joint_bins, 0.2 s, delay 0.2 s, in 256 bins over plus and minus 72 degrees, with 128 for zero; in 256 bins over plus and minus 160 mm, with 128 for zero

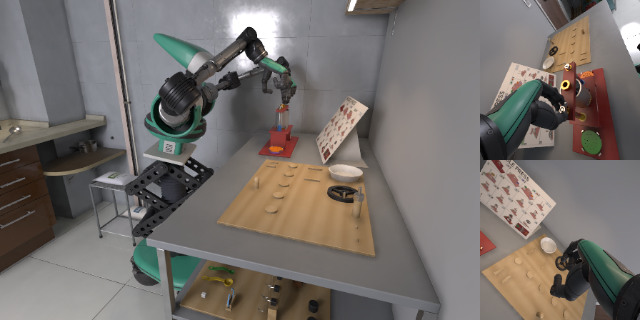R joints 151 66 -95 114 -86 90 -132, 471 -234 328, 6 0 -100, 100 1 6, 17, tips 17 24 106, 17 70 108, 6 43 74, -10 40 66, -21 39 59. L joints 130 56 -98 80 130 -83 -49, 552 240 237, 0 0 -100, -24 97 0, 7, tips 16 -35 124, 24 -58 125, 6 -56 124, -10 -42 57, -22 -41 51. Torso joints 162. Base. Camera 393 -1259 447, -5 94 -35, 100 6 0

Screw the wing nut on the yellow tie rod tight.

128 128 128 128 128 128 128 46 128 128 128 128 128 128 128 128 128 128 128 128 128 128 128 131 132 128 134 125 134 141 27 128 132 129 128 126 128 128 127 128 128 129 129 128 128 128 128 128 128 128
